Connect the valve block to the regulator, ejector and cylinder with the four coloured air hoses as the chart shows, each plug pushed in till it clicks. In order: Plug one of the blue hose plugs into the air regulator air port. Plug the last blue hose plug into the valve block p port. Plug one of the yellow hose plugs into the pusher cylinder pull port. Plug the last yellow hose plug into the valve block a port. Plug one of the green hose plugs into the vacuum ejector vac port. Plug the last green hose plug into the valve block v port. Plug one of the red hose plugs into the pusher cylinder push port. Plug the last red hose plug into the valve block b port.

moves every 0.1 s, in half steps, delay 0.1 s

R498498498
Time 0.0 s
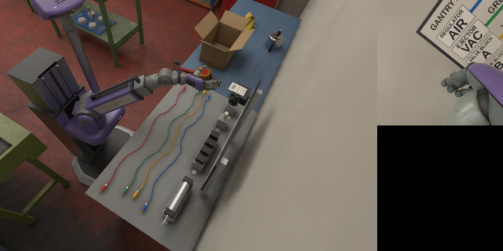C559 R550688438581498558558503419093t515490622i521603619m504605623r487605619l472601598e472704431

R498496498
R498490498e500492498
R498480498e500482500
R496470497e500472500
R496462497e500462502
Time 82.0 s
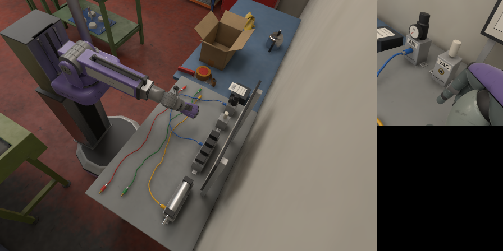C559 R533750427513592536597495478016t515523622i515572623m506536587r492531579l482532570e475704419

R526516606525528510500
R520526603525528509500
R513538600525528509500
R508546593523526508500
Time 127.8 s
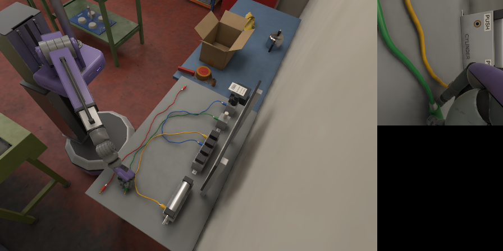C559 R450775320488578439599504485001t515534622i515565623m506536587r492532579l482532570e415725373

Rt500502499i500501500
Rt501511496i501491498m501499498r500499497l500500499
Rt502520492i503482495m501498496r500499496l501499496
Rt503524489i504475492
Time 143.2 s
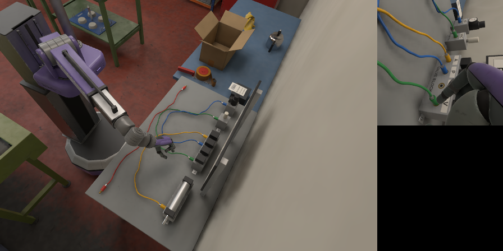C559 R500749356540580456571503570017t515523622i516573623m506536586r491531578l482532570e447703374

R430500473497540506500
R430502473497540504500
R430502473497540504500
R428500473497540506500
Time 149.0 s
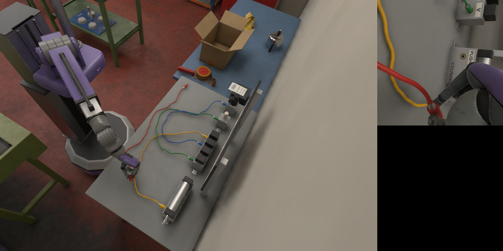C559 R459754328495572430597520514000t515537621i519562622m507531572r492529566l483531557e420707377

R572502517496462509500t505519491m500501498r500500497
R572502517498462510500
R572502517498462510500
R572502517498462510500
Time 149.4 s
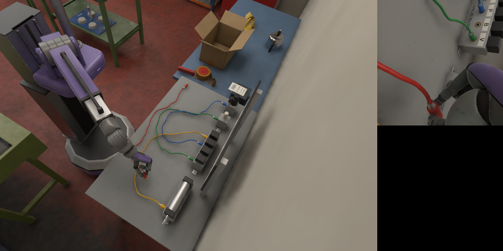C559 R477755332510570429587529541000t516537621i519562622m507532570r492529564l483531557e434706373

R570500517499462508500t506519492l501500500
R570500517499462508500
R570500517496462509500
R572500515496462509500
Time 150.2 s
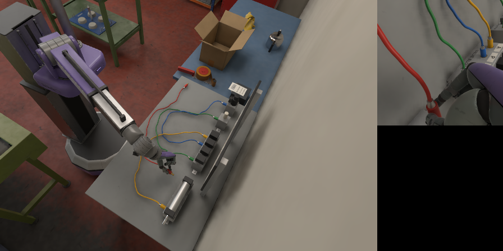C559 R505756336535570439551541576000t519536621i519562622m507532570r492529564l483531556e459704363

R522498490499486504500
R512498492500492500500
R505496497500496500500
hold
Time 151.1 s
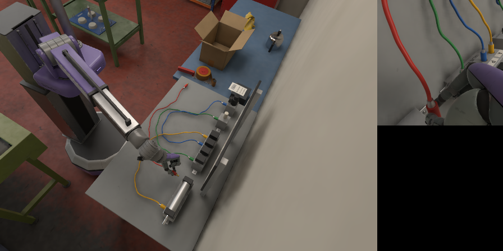C559 R509756334539571441544542580000t519536621i519562622m507532570r492529564l483531556e463705359

R497530471
R498524477500496500500t501516494i500481494l500500501
R499516484t500508497i498489497
R502506488t499506498i498492498
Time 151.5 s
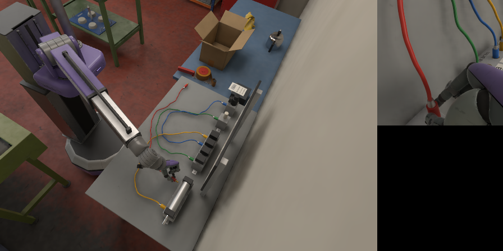C559 R509763329540571442542542581000t519536621i518562622m507532570r492529564l483531556e463710353

R507500493i500493498
R509498494
R509498494t499508497i501491498
R509498494
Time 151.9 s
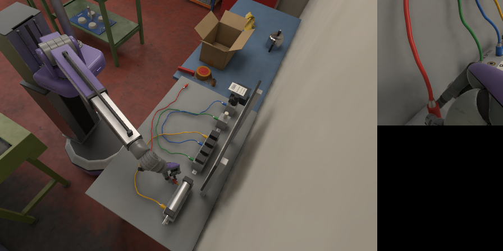C559 R510764326541571442541542581000t519535621i516562622m507532570r492529564l483531556e464711351

R507496495t499509497i502489498
Rt499507498i501490498
Rt499509497i502487497
R500498498t499512496i502486496
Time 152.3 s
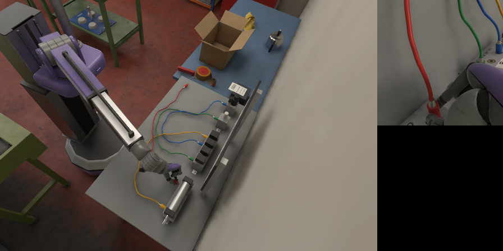C559 R511764326540571443541542581000t518536621i516562622m507532570r492529564l483531556e466711350

Rt499516494i502484495
Rt499518493i503481494
Rt500525488i505473490
Ri505472489
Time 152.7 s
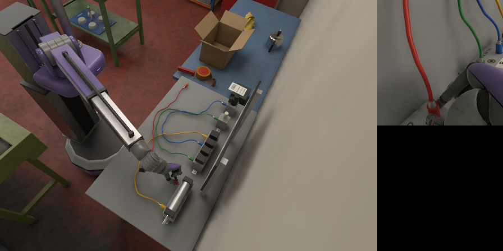C559 R511764326540571443541542581000t518536621i516562622m507532570r492529564l483531556e466711350

R503500496t501526487i506470488
R505500495500498500500
R510498492500496500500t500526488
R514498488500496500500
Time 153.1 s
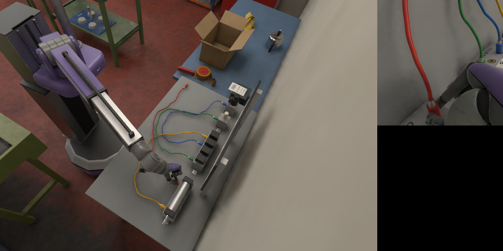C559 R512764325541571443540542581000t518537621i516562622m507532570r492529564l483531556e466711349

R512500488
hold
hold
R500500500t498519491i504477492r500500499
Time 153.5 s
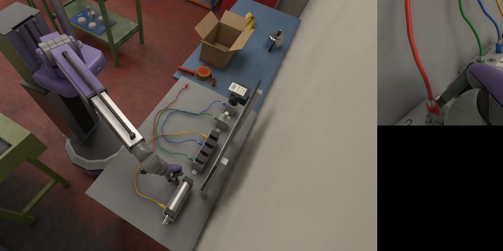C559 R513764324541572444539542582000t519537621i516562622m507532570r492529564l483531556e468711348

R495498503t499507497i501492498r500500499
R493498503t501500500i500501500r499500500l500500499
Rt501500500r499500500l500500499
R498498502500498500500t501499500r500500499l500500501
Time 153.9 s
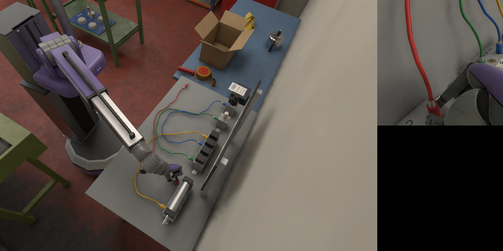C559 R512764325542571444539542582000t519536622i515564622m507532570r492529564l482531556e467711348

R498498502500500500500i500499500r501500500l500500501
R491500504500504500500t500497499i500502500
R484502509500508500500t499493500i500505501m500500504r500500503l500500502
R482502511498510500500t498493500i500505500m500501507l500500508
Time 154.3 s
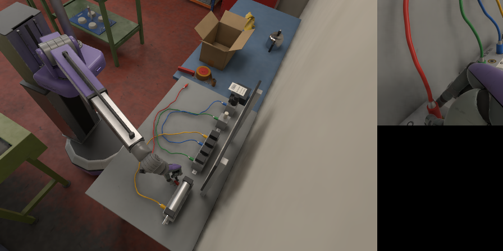C559 R511764325541571443540542581000t519534621i515566623m507532570r493529564l482531556e466711349

R484502509498510500500t497495501i499503500m500502512r499501509l500501510
R489502506i499500500m500502508r499502510l500501510
Ri500498500l500501505
Rt499500500m500501503r499502504
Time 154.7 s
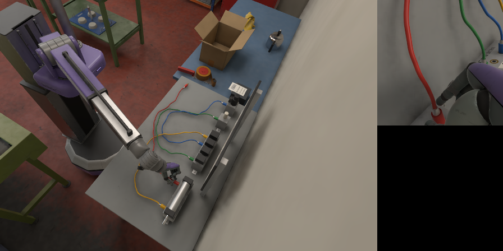C559 R509765327538571440545542579009t516528622i515569623m507534581r492530574l482531567e464712352

Rm499501503r500501503l500501502
Rm499502506r500501502
Rt499504500i500496500l501501503
Rt500505500i501494499m500501503
Rt500505500
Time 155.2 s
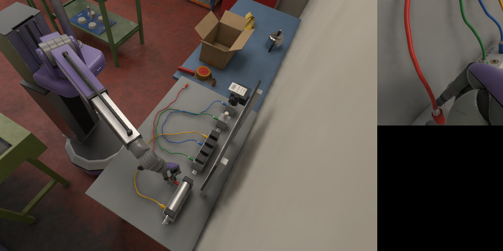C559 R509765327538571440545542579007t515529622i515566623m506536586r492532578l482532570e464712352

Rt500505500l500500501
Rt500504500i499505501
Rt500504500i499506501
Rt500504500
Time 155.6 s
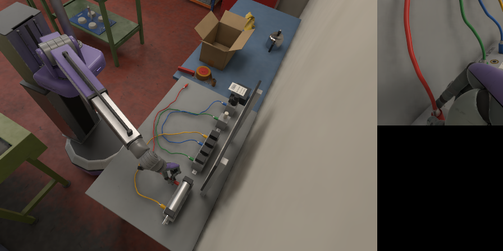C559 R509765327538571440545542579001t515535622i516565623m506536587r492532578l482532570e464712352

Rt500501500i499500500
Rt501511496i502488498m500499498r500499498l501500499
Rt502521490i503476494m500498496r500499496l501499496
Rt503527485i505471490m500498496l502499496
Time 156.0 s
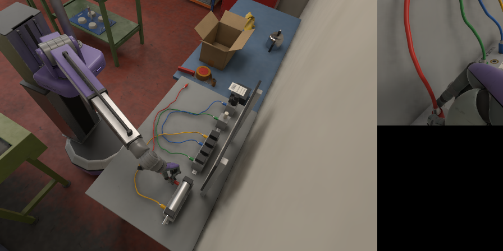C559 R509765326538571440545542579000t516538622i516564622m506536586r492531578l482532570e464712352

Rt503523488i504477492m500498496r500499496l502499496
R503498496502494502500t502521489i504477492m501498496r500499496l502500496
R507496493505484507500t502522489i503477491m501498496r500499496l501499496
R510496488506476511500t500519491i501480493m500499496r500499496l501499496
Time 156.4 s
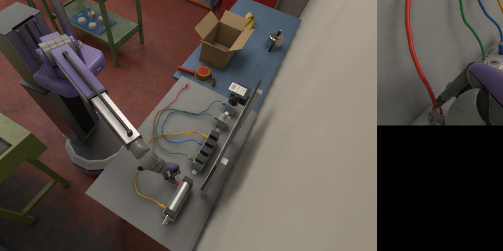C559 R509765326539573443540542581000t519541620i519561622m507533581r492530573l484531563e465712350

R515496486506474511500t500522490i501477491m500499496r500499496l500499496
R515496484504476509500t499524488i501473489m500499496r500499496
R517496483503482507500t499524488i504471489m500499496r500499496
R518496481501486504500m500499496r500499496l500501498
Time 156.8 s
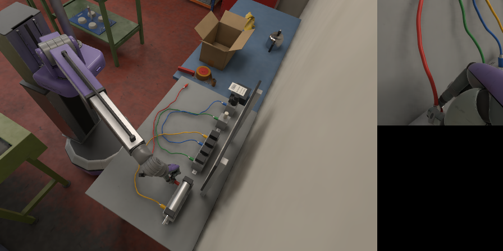C559 R510765325542577452524541588000t521544619i516563622m507533577r492529569l483530559e468710344

R515498482501490504500m500499496r500500496
R513498484502494502500
Rm500500497r500500497l501501499
R514500488498500498500
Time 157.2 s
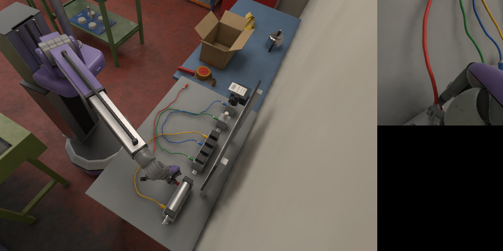C559 R510764324542580457517540590000t522546619i516565623m507532573r492529566l483531557e472709340

R514500488
Ri505468488m500501498r500500498
R512500490498504498500
R503502496496516491500
R495502503492528486500
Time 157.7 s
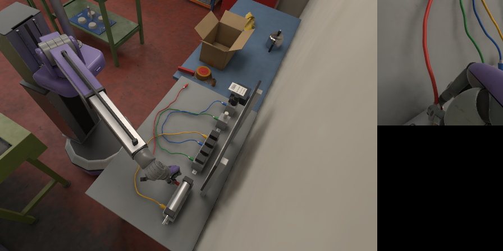C559 R510764324542579455520541589000t522546619i516565623m507533570r492528564l484531556e470709341

R491502506492528486500
R488500508494522491500
R489500506497514495500
R491498504498506498500t501523486
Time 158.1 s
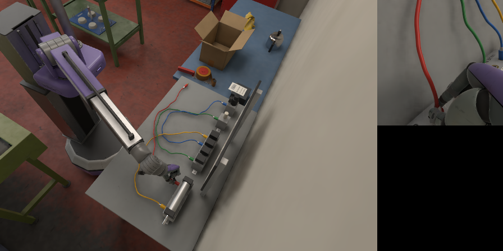C559 R509765325540574446535542583000t518544620i516563622m507533570r492528564l484531556e466711347

hold
hold
hold
R494496501t501520489i505473490m500500501r499500500l500500502
R496496501t499505496i502487496m500501507r499501505l501499505
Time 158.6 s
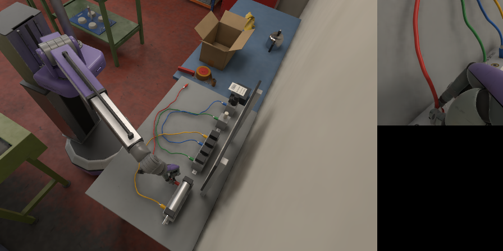C559 R509765325539573445537542583000t517544620i516563622m507533570r492528564l484531556e465711348

Rt498486501i500503500m500502512r499501506l500501513
Rt498480502i499510501m500503513r499502511l499500509
Rt498479502i499511501l499501506
Rt499488501i499509501m500501505r500501503
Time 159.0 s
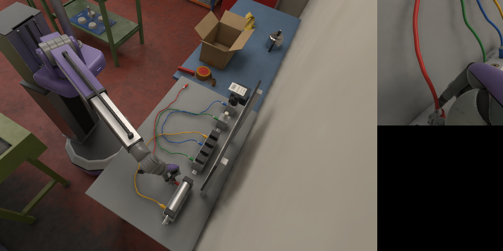C559 R509765325539574445537542583001t516534621i516565622m507534581r491530573l483531564e465711348

R498492502t500496500i500502500m499501503r500501502l500501505
R493482505
R473454515l500501502
R454430530502502500500m500500501l500501502
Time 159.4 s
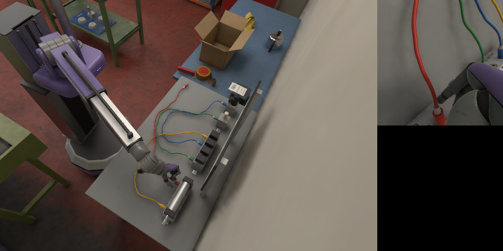C559 R508763325539574445537542583017t515522622i515572623m506536586r491531578l482532569e465710348

R453428559508510499500
R465444581514520500500
R483466593520526502500l500500501
R496480593522530502500
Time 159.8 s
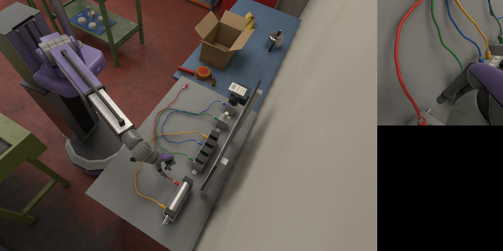C559 R500751336536576446542538582017t515522622i515572623m506536587r491531579l482532570e457699358

R506492590524530502500
R509496587524530502500
R511498585524530500500
R511498587524532500500
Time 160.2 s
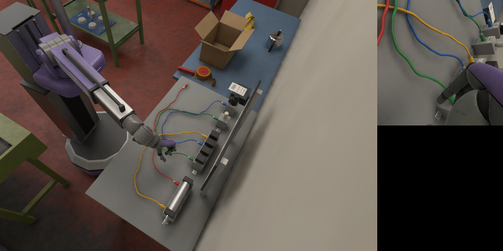C559 R500749355523585453559526576017t515522622i515572623m506536587r491531579l482532570e457696373

R511498587524532500500
R511498587524530502500
R511498585524530500500
R511498585524530500500
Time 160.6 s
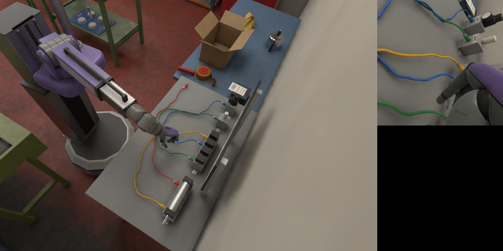C559 R502749373513592463575515565017t515522622i515572623m506536587r491531579l482532570e458696387

R511500585524530500500
R511500585524530500500
R509500585524530500500
R509498585522530502500
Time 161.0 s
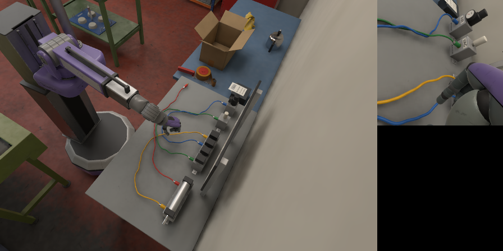C559 R505749391506597477587506548017t515522622i515572623m506536587r491531579l482532570e459697400

R509498585524530502500
R509500585524530500500
R510500583524530500500
R509500585524532500500
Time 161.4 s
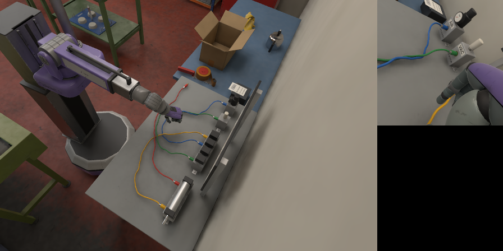C559 R507749409501600492596501529017t515522622i515572623m506536587r491531579l482532570e459698413

R509498585524532500500
R507500585522530500500
R507500585522530500500
R507500585524530500500
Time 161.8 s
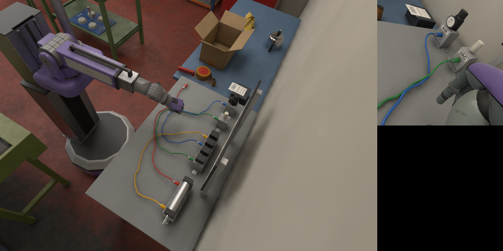C559 R509750427500600508600499507017t515522622i515572623m506536587r491531579l482532570e458699427

R508500583524530500500
R507500585524532500500
R507500585524532500500
R507502585524530500500
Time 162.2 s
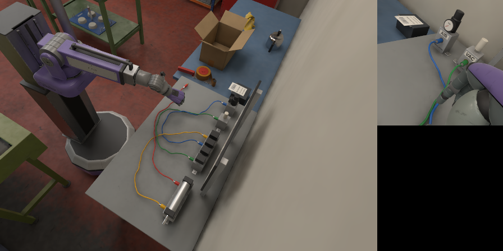C559 R512750447504596526598501482017t515522622i515572623m506536587r491531579l482532570e457701444

R508504583524530502500
R508508583524530502500
R507518585524530500500
R507528587524532500500
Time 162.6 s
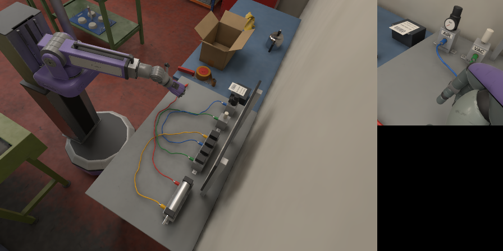C559 R513751463509592538593506464017t515522622i515572623m506536587r491531579l482532570e457702454

R507538585524532500500
R506544582522530500500
R504542568518524501500
R501532549514518500500
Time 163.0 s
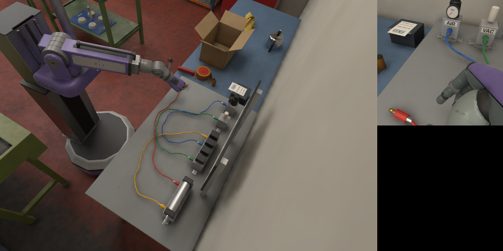C559 R516758481519585550583513446017t515522622i515572623m506536587r491531579l482532570e456710468

R500516522
R499506508
R500498498502500500500
R498498498
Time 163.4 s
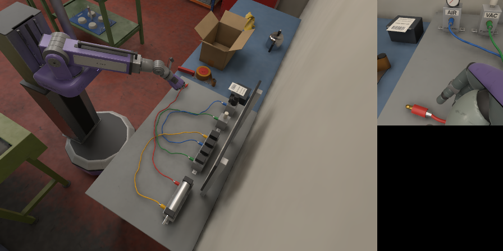C559 R516763488522582553579517441017t515522622i515572623m506536587r491531579l482532570e456714474

R498498498
R504502503498500498500t500501500i500499500
R513510508495500493500t501508498i501492499m500500499r500500498l501500500
R520522516492500490500t500502500i500498500r500500499l500500501
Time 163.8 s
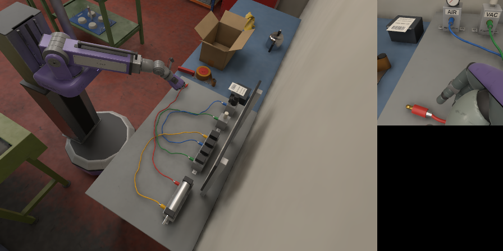C559 R517763488523581553579516441016t515523622i515571623m506536587r491531579l482532570e457715475

R527534521488502488500t500504499i500496499
R525536521488502488500t501511497i501489498m500499497r500499496l501500498
R520534516494500491500t500501500i500499500m500500501r500500499l500501500
R510530510497500493500t501506498i501494499m500499498r500499497l501500498
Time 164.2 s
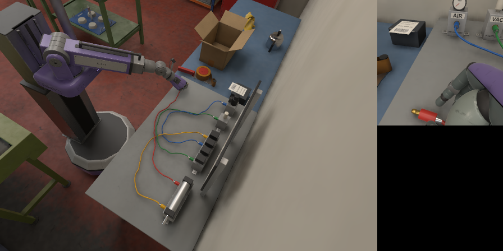C559 R522769492529583547579507439007t515529621i516565622m506536586r491531578l482532570e459721480

R504522503t499493502i499508501m500501502r500500501l500500502
R500512500
Ri499507501
hold
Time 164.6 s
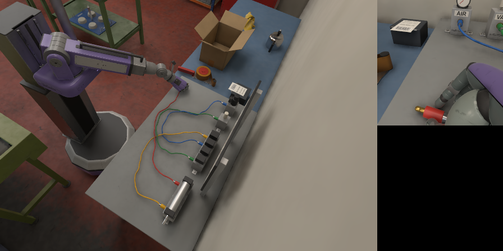C559 R524774493532583546579504439008t515528621i515566622m506536586r491531578l482532570e460726481

hold
hold
hold
R498498498
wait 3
Rt500504500i500497500
Rt500505500i500496500
Rt500505500i500496500
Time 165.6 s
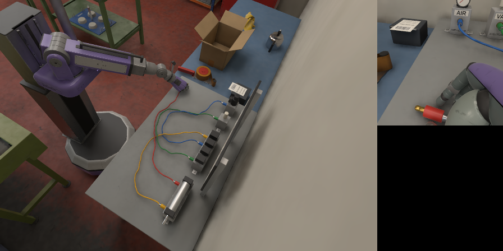C559 R524775493532583546579504439010t515527622i515568623m506537587r491531578l482532570e460726481

Rt500505500i500495499
Rt500504500i501495499
Rt500504500
Rt500504500i500501500
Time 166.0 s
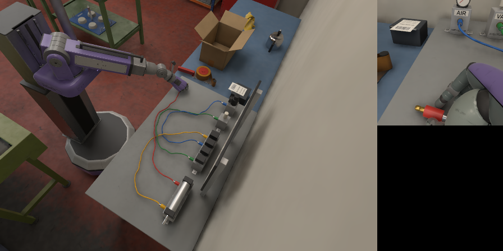C559 R524775493532583546579504439002t515532622i516563622m506537587r491531578l482532570e460726481

Rt501504499i500502501
Rt501511496i501494499m500498496r500499496l501500498
Rt502516493i503483496l502499496
R498478487500504500500t502516493i503481494m500498496r500499496
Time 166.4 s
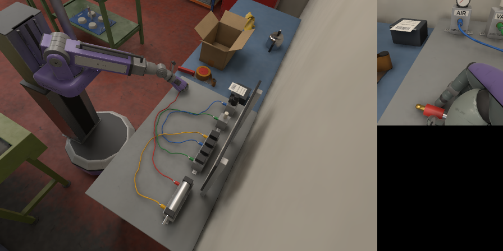C559 R524775493532583546579504439000t515537621i516564622m506536585r491531577l482532569e460726481

R495442469500510500500t502517493i503479494m500498496r500499496l502500496
R493416448500518500500t502518493i503479493m500498496r500499496l502500496
R492416430498526500500m501499496r500499496
R493430415498530500500t502521492i502480493m501499496r500499496l501499496
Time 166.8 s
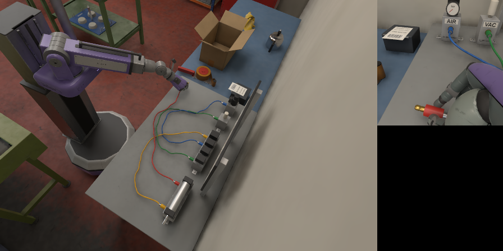C559 R523763486535583543574504432000t516543619i519553620m506533580r492530573l484531563e458715477

R495448404498534500500t502518493i501487494m501499496r500499496l500499496
R494466399498536500500t499494503i497504501m499503508r500502506l498502509
R496484432498524500500t499497502i497501500
R497496471t499500502i495501500
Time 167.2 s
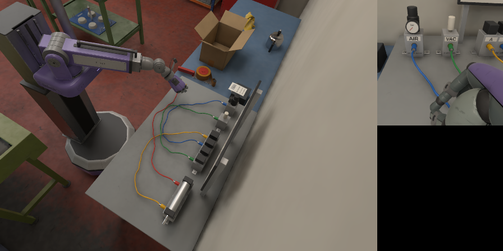C559 R522754467544583533556503417000t516542621i520554621m506535581r492530573l483531565e457709470

hold
R498500498500502500500
hold
hold
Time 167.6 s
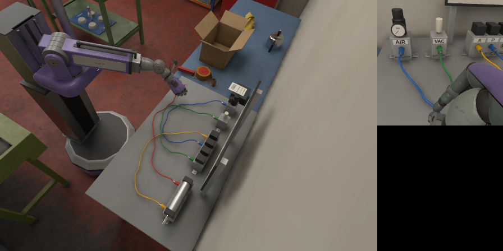C559 R522754465545584532555503416000t515541623i517555621m506537586r492531578l481532570e457709470

R489508518507488505500t499496499i499504501
R481518539514476513500t500492499i499507501
R475522548518468515500t500489500i499510502
R475522548518468515500t500488500i499511501
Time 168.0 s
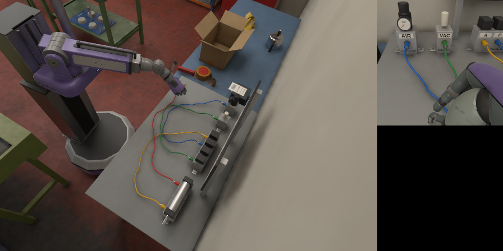C559 R520756471536584541562511423000t515536622i516560622m506537587r492531578l481532571e457709469

R475522548518468515500t500488500i499511501
R477522549518470515500
R481518539514474513500
R485512528510480510500
